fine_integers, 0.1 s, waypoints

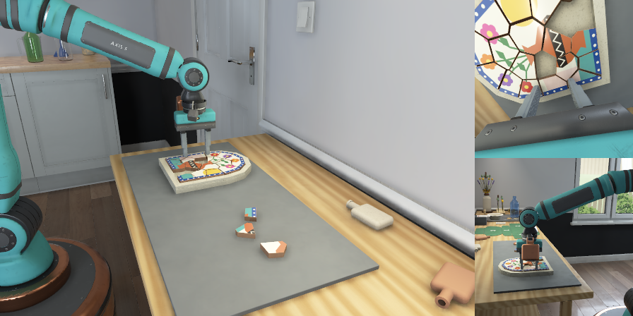R 494 -329 828, 0 1 -100, -85 52 0, 55. Camera -158 -1074 1204, 69 62 -38, 67 -75 0
49362,-32914,82768,-15374,27343,58,5466

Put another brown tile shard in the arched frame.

49054,-33449,83938,-15238,27408,7,5466
